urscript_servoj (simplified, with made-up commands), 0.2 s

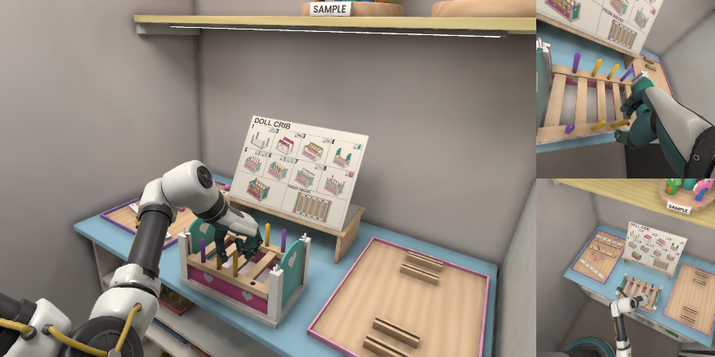R joints 10 41 104 12 -91 60, 448 -490 147, 0 5 -100, 57 -82 -4, 36, tips 15 21 125, 24 72 125, 6 72 125, -9 40 66, -22 40 59. Torso joints 351. Base. Camera -154 -629 601, 91 11 -40, 13 -99 3
servoj([0.1757, 0.7071, 1.8234, 0.2115, -1.5920, 1.0465])
rq_move(160)
set_thumb([0.015, 0.021, 0.125])
set_index([0.024, 0.072, 0.125])
set_middle([0.006, 0.072, 0.125])
set_ring([-0.009, 0.040, 0.066])
set_little([-0.022, 0.040, 0.059])
set_torso([0.351])
set_base([0.000, 0.000, 0.0000])

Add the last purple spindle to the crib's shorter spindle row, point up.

rq_move(159)
set_middle([0.006, 0.073, 0.125])
set_little([-0.021, 0.039, 0.059])
